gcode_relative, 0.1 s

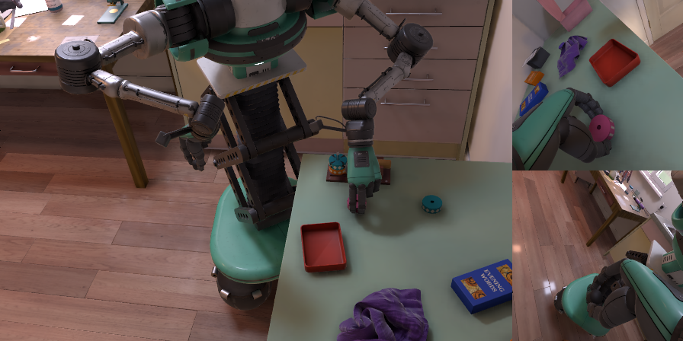R 339 -301 140, 2 0 -100, -99 -12 -2, 18, tips 15 31 124, 24 64 125, 5 64 125, -11 43 56, -22 42 51. L 535 20 20, 0 1 -100, -90 45 0, 43, tips 15 -18 124, 24 -76 125, 6 -77 125, -10 -42 56, -22 -41 52. Base. Camera 1336 -498 993, -70 24 -67, 41 91 -10

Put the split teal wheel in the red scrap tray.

T1 G91 G1 X0.0 Y0.0 Z0.0 A0.0 B0.0 C0.0 S3.4
T2 G91 G1 X0.0 Y0.0 Z15.0 A0.0 B0.0 C0.0 S54.5
T2 M100 (ring) 0.0 1.5 1.3
T2 M100 (little) 0.0 0.5 1.5
